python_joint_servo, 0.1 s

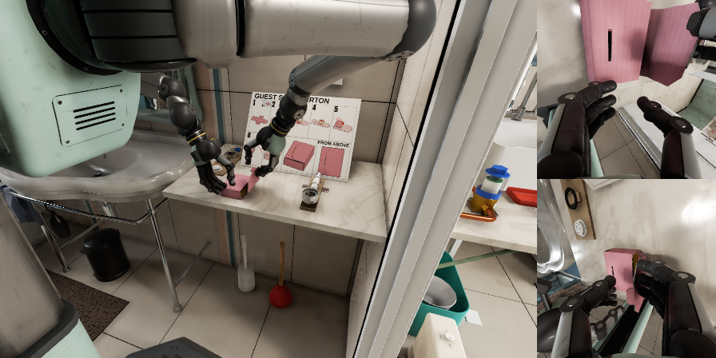R joints 92 49 -115 104 -42 14 -130, 503 -134 955, -2 51 -86, 10 -85 -51, 30, tips 0 -25 145, 23 23 146, 0 23 147, -23 23 147. L joints 75 26 -103 111 -43 -14 -100, 402 -81 924, 0 -54 -84, 10 -84 54, 30, tips 0 25 145, 23 -23 146, 0 -23 146, -23 -23 147. Torso joints 831. Base. Camera -168 -498 1326, 79 37 -49, 43 -90 0
right.servo_j([1.601, 0.852, -2.006, 1.817, -0.734, 0.248, -2.269])
right.gripper.move(0.030)
right.move_thumb(0.000, -0.025, 0.145)
right.move_index(0.023, 0.023, 0.146)
right.move_middle(0.000, 0.023, 0.147)
right.move_ring(-0.023, 0.023, 0.147)
left.servo_j([1.306, 0.455, -1.792, 1.944, -0.754, -0.243, -1.739])
left.gripper.move(0.030)
left.move_thumb(0.000, 0.025, 0.145)
left.move_index(0.023, -0.023, 0.146)
left.move_middle(0.000, -0.023, 0.146)
left.move_ring(-0.023, -0.023, 0.147)
torso.move(0.831)
base.move(0.000, 0.000, 0.000)

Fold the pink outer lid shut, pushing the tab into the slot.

right.servo_j([1.566, 0.847, -1.973, 1.826, -0.684, 0.268, -2.249])
right.gripper.move(0.029)
left.servo_j([1.300, 0.465, -1.795, 1.941, -0.747, -0.233, -1.750])
left.move_thumb(0.000, 0.024, 0.145)
left.move_index(0.023, -0.034, 0.149)
